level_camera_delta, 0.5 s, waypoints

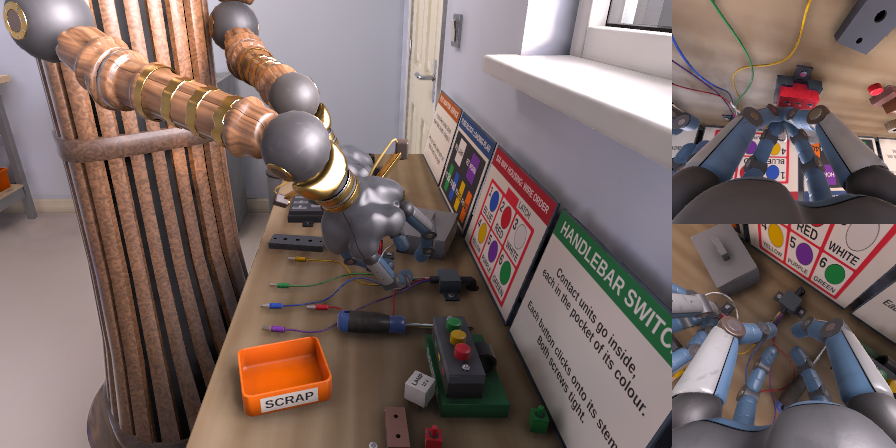R 100 368 650, 53 76 39, -1 46 -89, 36, tips 0 -28 179, 28 0 179, 0 28 179, -28 0 179. L 60 392 791, 46 89 8, -74 33 59, 2, tips 0 9 178, 9 0 179, -1 -12 180, -13 0 180. Base. Camera 1275, -1 43 90, 100 1 0

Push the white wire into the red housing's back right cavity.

R466502495499522502501t500499500i500500499m500500500r499501500 L490497499500500501518t500510500i511500500m501493499r494500499 B500500500
